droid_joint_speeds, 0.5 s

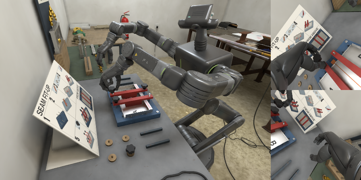R joints 137 56 -108 101 96 -63 24, 564 -244 973, 0 0 -100, 93 36 0, 47, tips 15 16 124, 24 77 125, 6 77 125, -10 40 66, -22 39 59. L joints 119 25 -88 94 77 -75 52, 581 21 949, 0 1 -100, -94 34 1, 30, tips 15 -24 124, 24 -69 126, 6 -70 125, -10 -43 56, -22 -41 51. Torso joints 149. Base. Camera 677 658 1353, -28 -79 -55, -95 32 2

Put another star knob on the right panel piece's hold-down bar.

[0.00, 0.00, 0.00, 0.00, 0.00, 0.00, 0.00, 0.52, 0.000, 0.000, 0.000, 0.000, 0.000, 0.000, 0.000, 0.000, 0.000, 0.000, 0.000, 0.000, 0.000, 0.000, 0.000, -0.04, -0.34, -0.11, -0.06, -0.20, -0.12, 0.56, 0.83, -0.001, 0.010, 0.002, 0.000, -0.007, 0.003, 0.000, -0.005, 0.002, 0.000, 0.000, 0.000, 0.000, 0.000, 0.000, 0.001, 0.000, 0.000, 0.000]
